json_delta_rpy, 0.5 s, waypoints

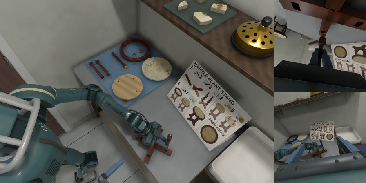R 407 -175 441, 78 55 -29, 58 -82 1, 110. L 600 0 111, 64 -51 -57, 62 78 0, 14. Base. Camera 395 -286 1073, 12 54 -83, 98 -22 -1

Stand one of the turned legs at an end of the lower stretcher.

{"right": {"position": {"x": -0.1, "y": 0.1, "z": 0.0}}, "left": {"position": {"x": 0.0, "y": 0.0, "z": -2.0}, "rotation": {"roll": 0.0, "pitch": -0.1, "yaw": 0.0}, "grip": 0.00}, "base": {"forward": -0.1, "left": -0.4, "turn_left": 0.0}}
